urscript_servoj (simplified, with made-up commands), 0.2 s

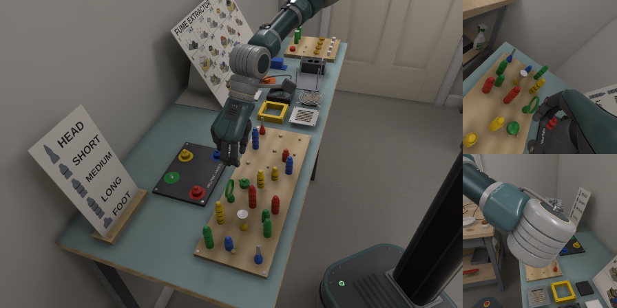R joints 9 66 -33 109 66 -42 -12, 448 -254 921, 0 -2 -100, 77 64 -2, 28, tips 14 25 124, 24 68 125, 6 68 125, -10 40 66, -21 39 59. Torso joints 841. Base. Camera 639 293 1487, -22 -69 -69, -93 36 -7
servoj([0.1629, 1.1473, -0.5784, 1.8967, 1.1472, -0.7393, -0.2105])
rq_move(180)
set_thumb([0.014, 0.025, 0.124])
set_index([0.024, 0.068, 0.125])
set_middle([0.006, 0.068, 0.125])
set_ring([-0.010, 0.040, 0.066])
set_little([-0.021, 0.039, 0.059])
set_torso([0.841])
set_base([0.000, 0.000, 0.0000])

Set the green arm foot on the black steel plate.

servoj([0.2662, 1.1284, -0.6339, 1.8375, 1.4259, -0.8329, -0.6452])
rq_move(181)
set_base([0.000, 0.000, -0.0005])
